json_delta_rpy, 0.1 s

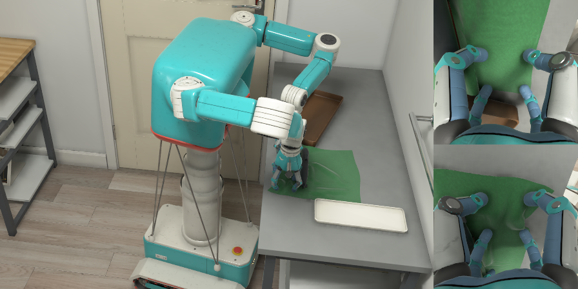R 349 -179 13, -1 0 -100, -83 55 1, 63, tips 0 -38 123, 38 0 123, 0 38 123, -37 0 123. L 317 -3 13, 0 0 -100, -55 -83 0, 62, tips 0 38 123, 38 0 123, 0 -38 123, -38 0 123. Base. Camera 514 -1454 1114, -24 76 -60, 95 32 2

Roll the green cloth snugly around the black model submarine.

{"right": {"position": {"x": -0.1, "y": 0.3, "z": -3.7}}, "left": {"position": {"x": -0.1, "y": 0.1, "z": -3.5}}}
